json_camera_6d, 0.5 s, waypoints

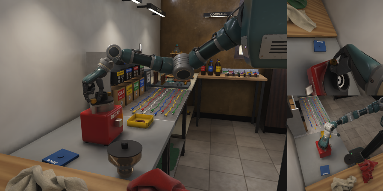R -219 16 898, 0 97 24, -91 11 -40, 14, tips 15 26 125, 15 68 125, 7 43 74, -9 40 66, -21 39 60. Base. Camera 1167, -1 -97 -25
{"arm": {"position": [-0.219, 0.016, 0.898], "rotation": [0.416, 0.220, -0.882, -0.909, 0.105, -0.403], "gripper": 0.014, "thumb": [0.015, 0.026, 0.125], "index": [0.015, 0.068, 0.125], "middle": [0.007, 0.043, 0.074], "ring": [-0.009, 0.040, 0.066], "little": [-0.021, 0.039, 0.060]}, "base": [0.000, 0.000, 0.000]}

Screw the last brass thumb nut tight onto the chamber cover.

{"arm": {"position": [-0.220, 0.016, 0.898], "rotation": [0.417, 0.220, -0.882, -0.909, 0.105, -0.403], "gripper": 0.000, "thumb": [0.016, 0.047, 0.118], "index": [0.017, 0.049, 0.120], "middle": [0.007, 0.043, 0.069], "ring": [-0.010, 0.040, 0.061], "little": [-0.020, 0.039, 0.055]}, "base": [0.000, 0.000, -0.001]}
